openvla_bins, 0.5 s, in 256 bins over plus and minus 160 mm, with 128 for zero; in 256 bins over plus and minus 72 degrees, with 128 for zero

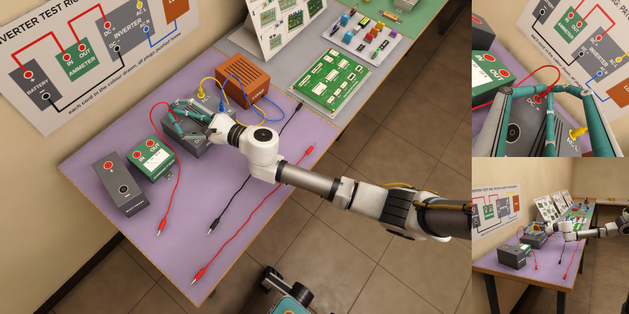R -181 -135 867, -85 -37 37, 46 -86 21, 7, tips 0 -15 199, 6 4 199, -7 3 198. Base. Camera 819, 3 -47 -88

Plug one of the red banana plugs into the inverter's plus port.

129 132 135 125 133 125 7 128 127 129 125 129 127 132 129 127 128 128 128
